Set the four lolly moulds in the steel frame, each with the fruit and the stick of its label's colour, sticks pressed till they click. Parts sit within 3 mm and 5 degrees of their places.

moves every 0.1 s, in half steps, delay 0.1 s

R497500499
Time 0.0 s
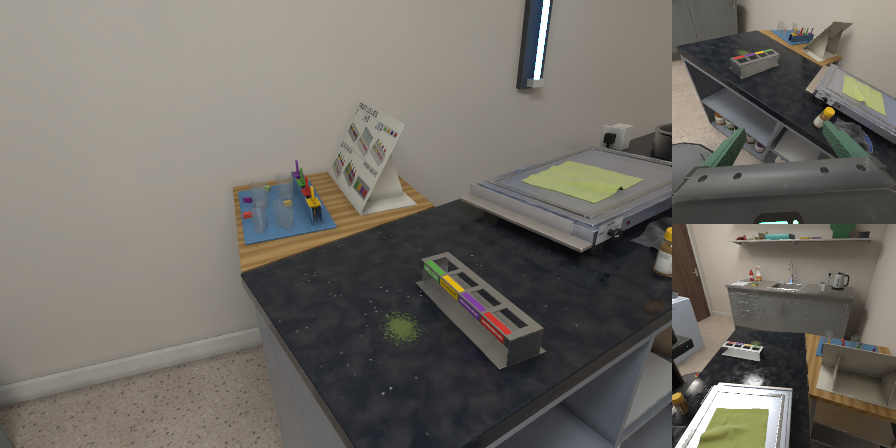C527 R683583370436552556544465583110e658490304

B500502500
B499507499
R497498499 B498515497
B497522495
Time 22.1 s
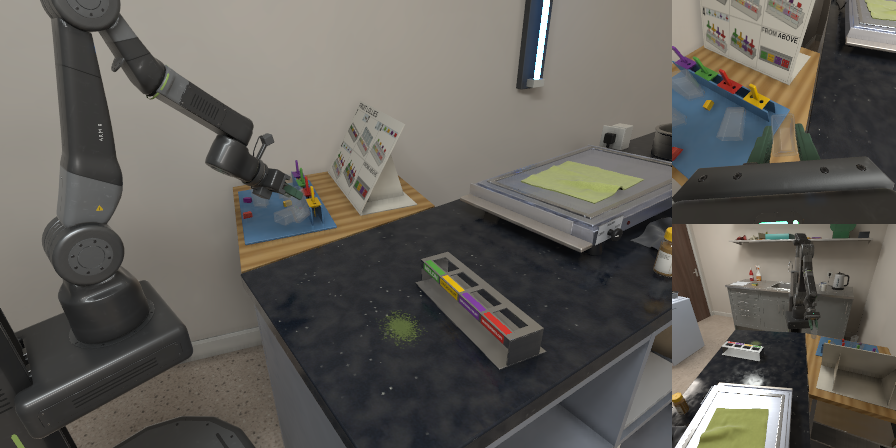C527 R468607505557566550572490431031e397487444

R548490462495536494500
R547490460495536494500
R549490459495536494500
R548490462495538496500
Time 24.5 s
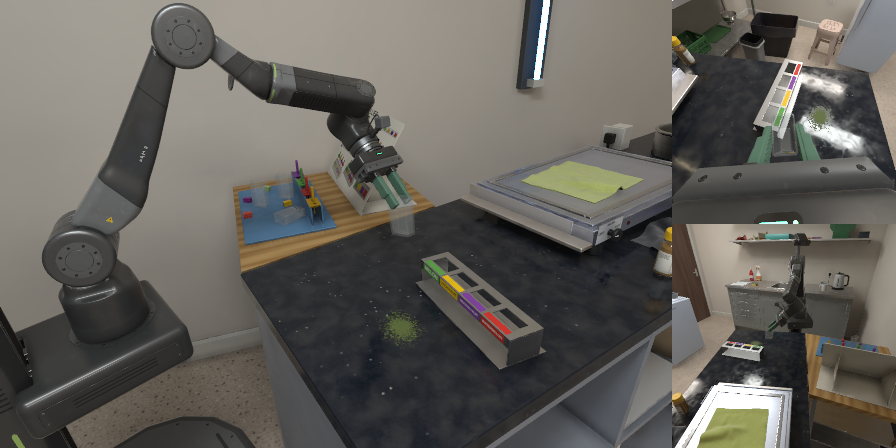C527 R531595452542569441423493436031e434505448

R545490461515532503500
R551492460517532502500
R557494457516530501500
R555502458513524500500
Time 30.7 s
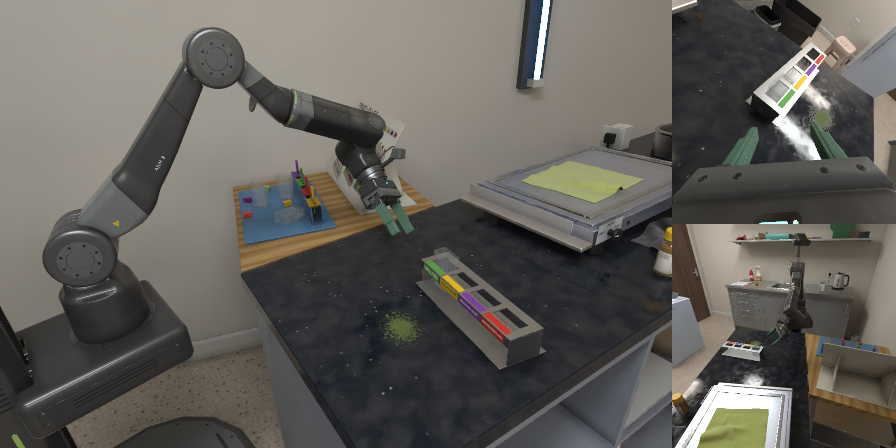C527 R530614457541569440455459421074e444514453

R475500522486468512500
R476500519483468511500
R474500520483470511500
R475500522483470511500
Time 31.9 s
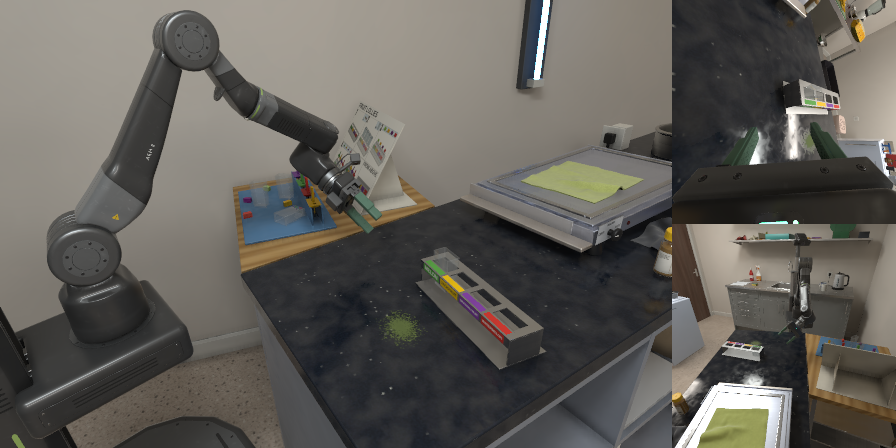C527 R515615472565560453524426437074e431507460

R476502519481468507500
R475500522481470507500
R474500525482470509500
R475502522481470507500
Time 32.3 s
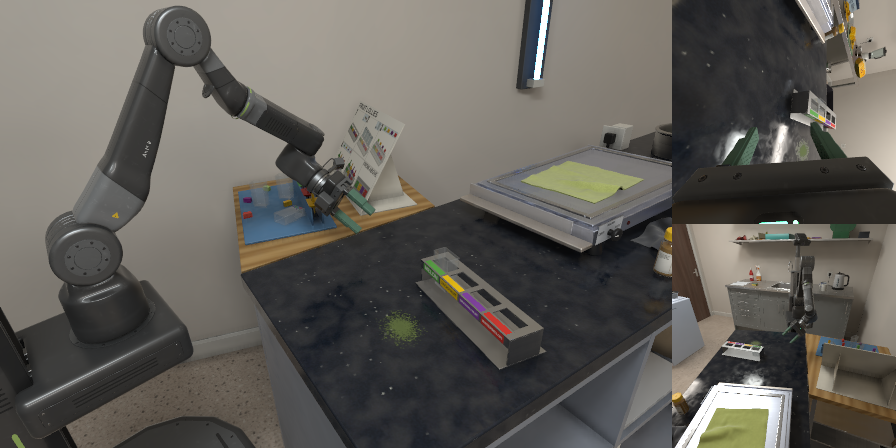C527 R510615477571559461542420456074e427505462

R475502522481470507500
R475500522481470507500
R475500522481468507500
R475502522480468506500
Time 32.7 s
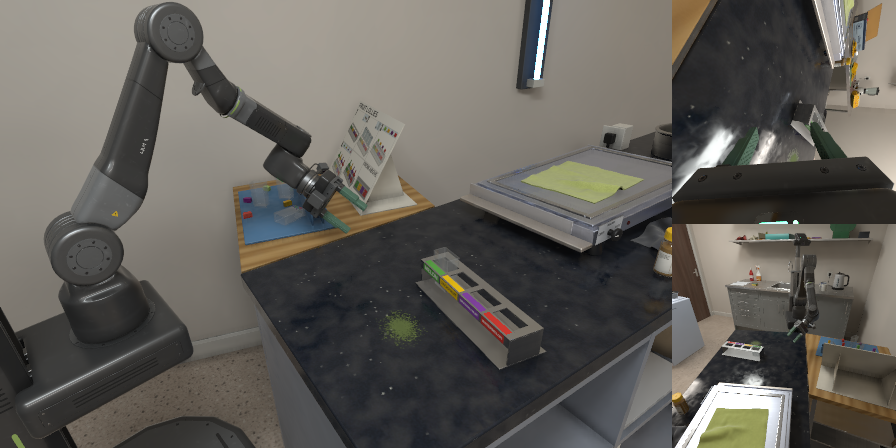C527 R505616482576558470554419480074e423503463

R475502522480470506500
R474502523480470506500
R474502523480470506500
R475500522482470505500
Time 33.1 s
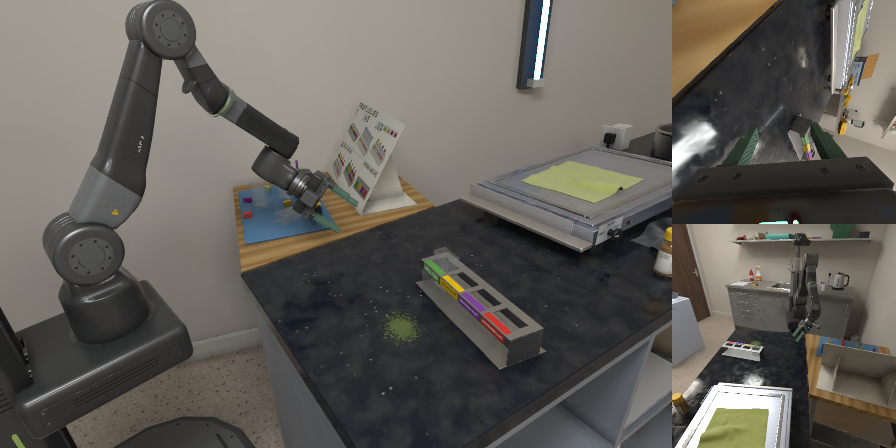C527 R500617487579558480560420506074e419502464

R475502522481468503500
R475502522481468503500
R474502523479468504500
R474500523479470504500
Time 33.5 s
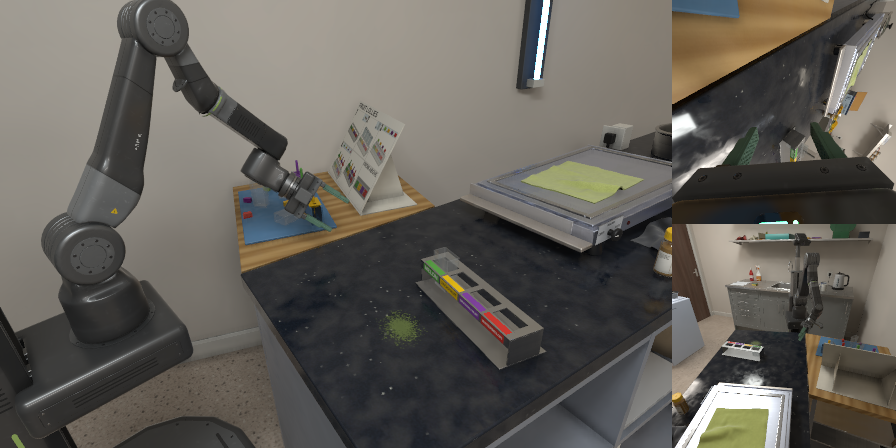C527 R494617492581558491557425532074e416500465

R474502523481470503500
R474502523482468500500
R473502521480468501500
R471502522480470501500
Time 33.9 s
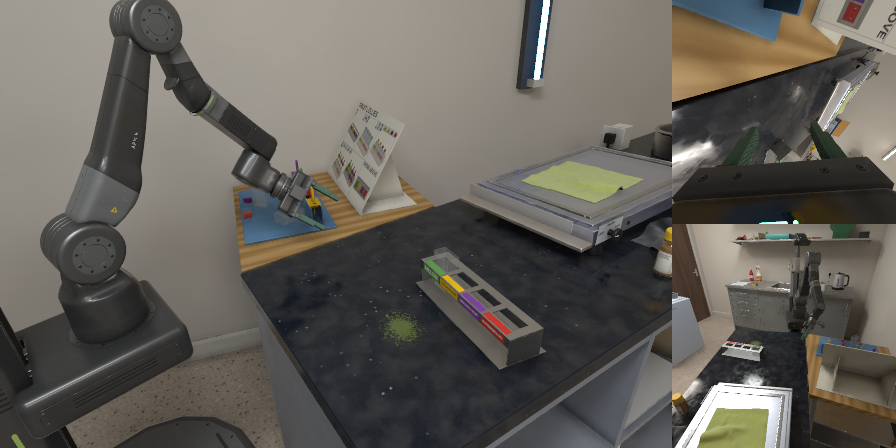C527 R489618497581558501548432556074e413499465

R473502521482470500500
R474502523482468500500
R472502524482468500500
R472502524481468499500
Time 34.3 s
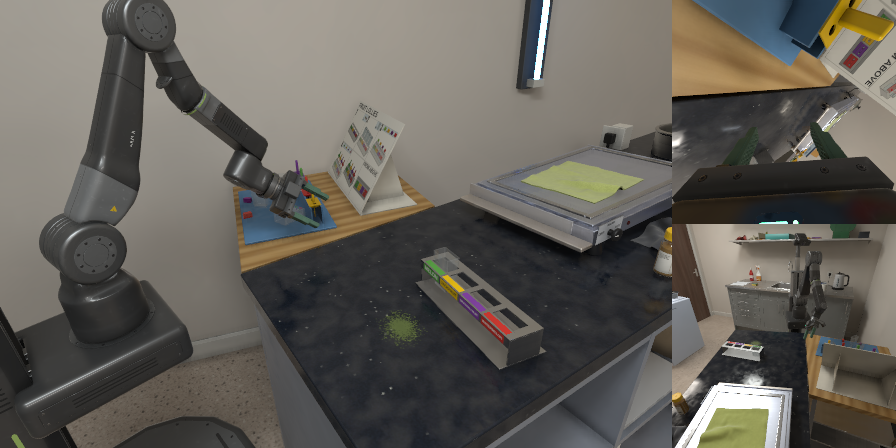C527 R483619503579560512532442575074e410498466

R473500521481468499500
R472502524481468499500
R473502521480468497500
R473502521482468496500
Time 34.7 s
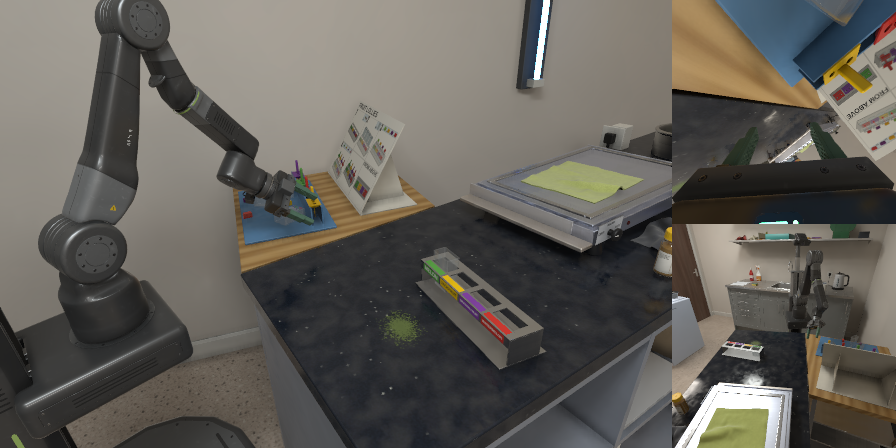C527 R477620508576561522511454588074e407497466

R471502522483468498500
R472502524482468496500
R471502522482468496500
R471502522482468496500
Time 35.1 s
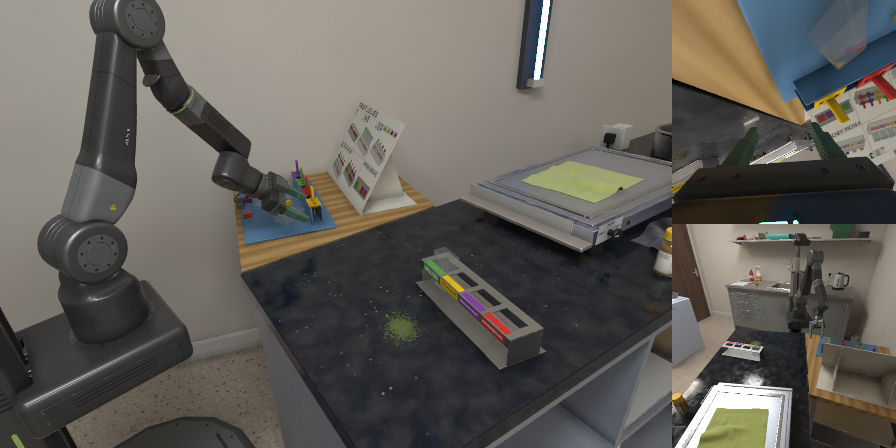C527 R471620513571563532487468594074e404497466

R471502522484468495500
R471502522483468493500
R471502522483468493500
R470502525486468494500
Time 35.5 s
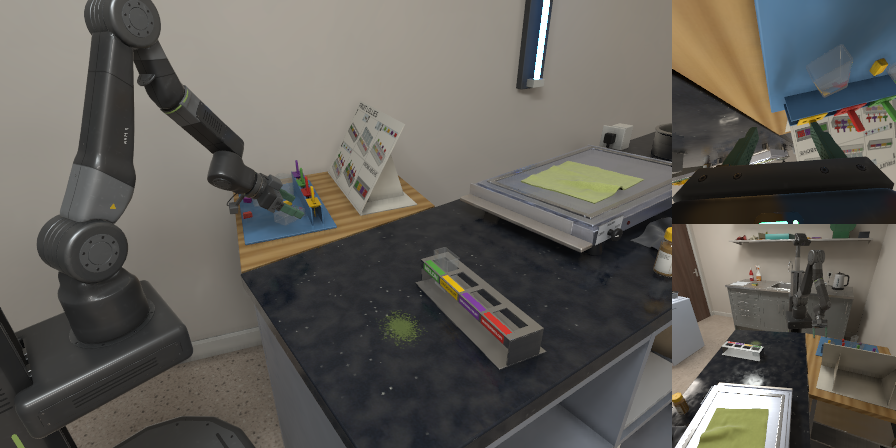C527 R464621519565565540463482591074e402496467

R466502527486468494500
R461504529486468494500
R459504530487468493500
R458504531490472494500
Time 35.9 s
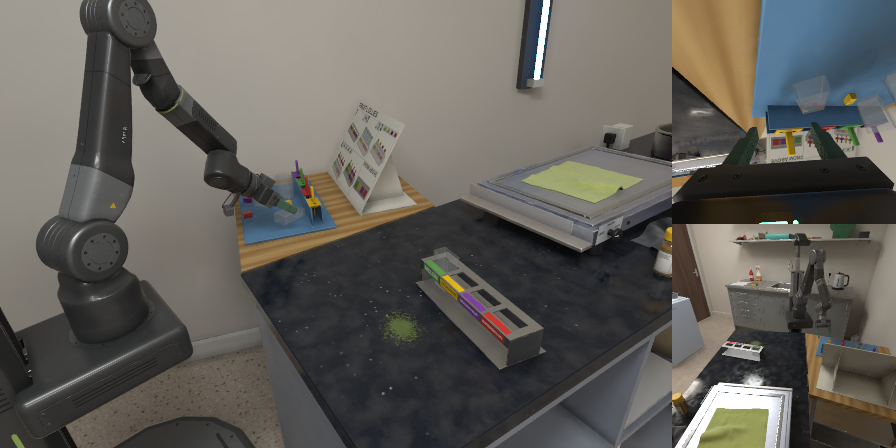C527 R457622525558567548441494580074e400496468

R458504531493476495500
R465502527496482497500
R473500518498490501500
R487500509
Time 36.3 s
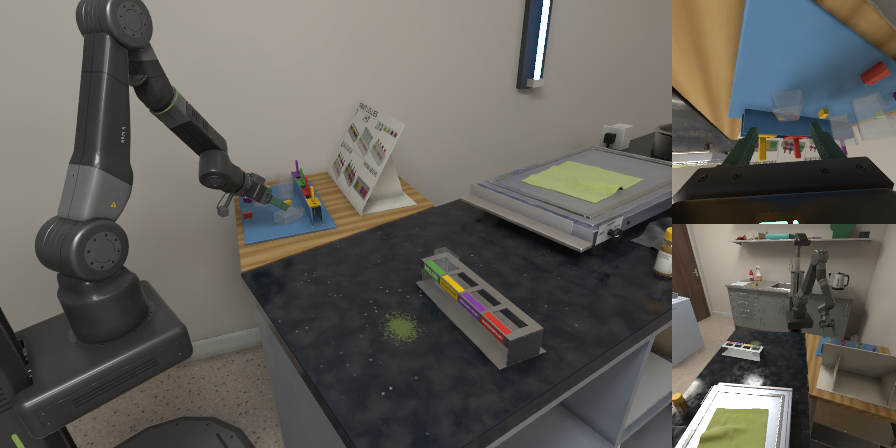C527 R448623532551567553428500570074e396496471

R496498502500498500500
R499498498
hold
R500502500
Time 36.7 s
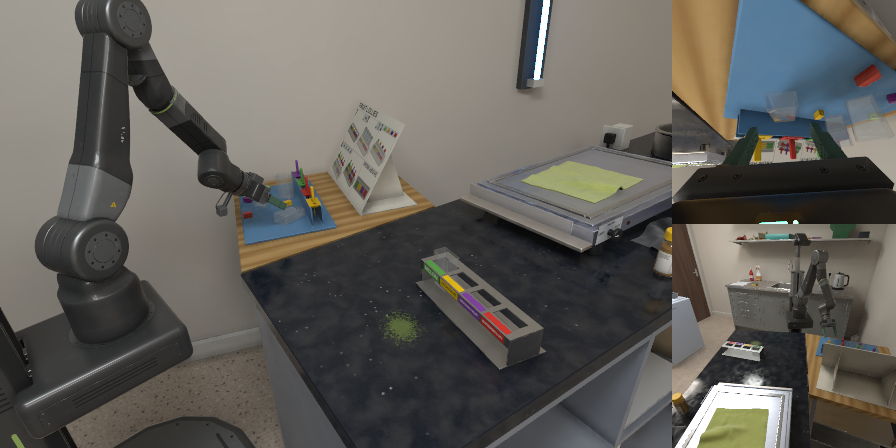C527 R447623532551568553428500569074e396496471

R508524507
R515548515
R515554515
R510548511
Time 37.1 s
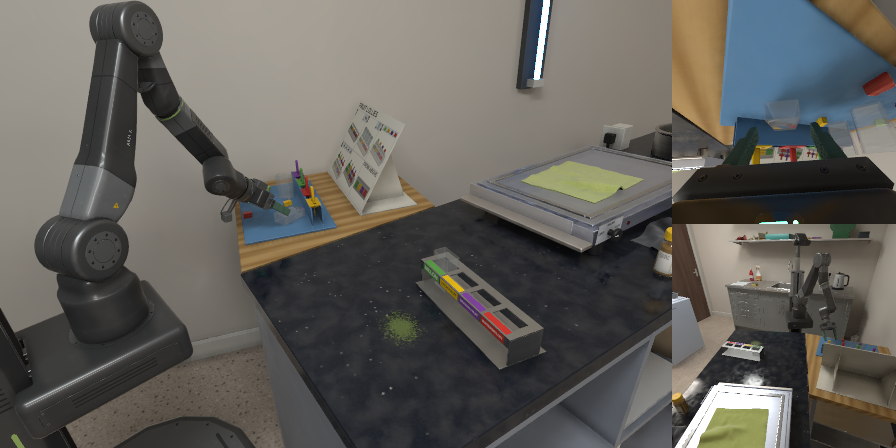C527 R449630535550568553427500569074e398501477

R505536504
R503522501
R501510497
hold
